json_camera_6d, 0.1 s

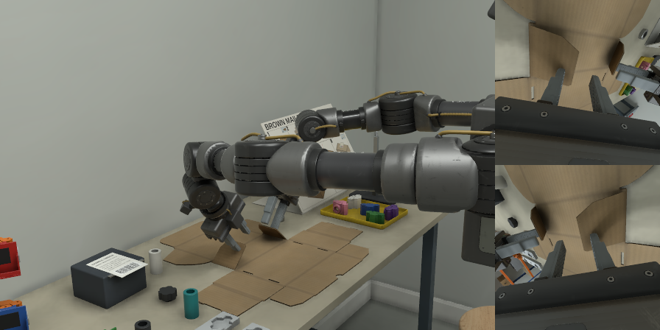R 60 150 1500, -36 90 -25, 51 41 76, 40. L -18 179 1403, 40 62 67, 47 -77 43, 40. Base. Camera 607, -3 -96 -27
{"right": {"position": [0.060, 0.150, 1.500], "rotation": [-0.785, -0.142, 0.603, 0.507, 0.412, 0.757], "gripper": 0.040}, "left": {"position": [-0.018, 0.179, 1.403], "rotation": [-0.786, -0.141, 0.602, 0.469, -0.770, 0.432], "gripper": 0.040}, "base": [0.000, 0.000, 0.000]}

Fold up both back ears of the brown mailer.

{"right": {"position": [0.054, 0.167, 1.496], "rotation": [-0.785, -0.144, 0.603, 0.493, 0.444, 0.748], "gripper": 0.040}, "left": {"position": [-0.011, 0.190, 1.415], "rotation": [-0.785, -0.141, 0.604, 0.455, -0.792, 0.407], "gripper": 0.040}, "base": [0.000, 0.000, 0.000]}
